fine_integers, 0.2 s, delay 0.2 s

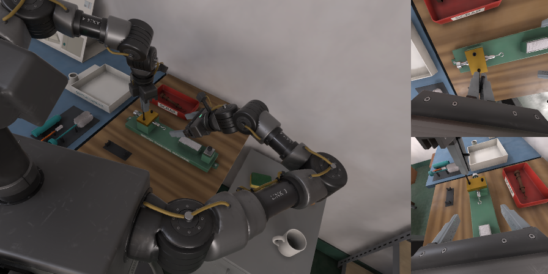R 506 -149 127, 21 74 -64, 96 -28 0, 93. L 528 -6 142, 1 -1 -100, -68 -73 0, 5. Base. Camera -79 -260 790, 64 2 -76, 21 -96 16
50615,-14911,12676,-19680,-14808,-9142,9287,52812,-630,14236,29143,-11547,153,457,0,0,0

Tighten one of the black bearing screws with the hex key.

50601,-14901,12665,-19682,-14809,-9142,9287,52430,-835,14166,22318,-22041,38,17,3,0,-3
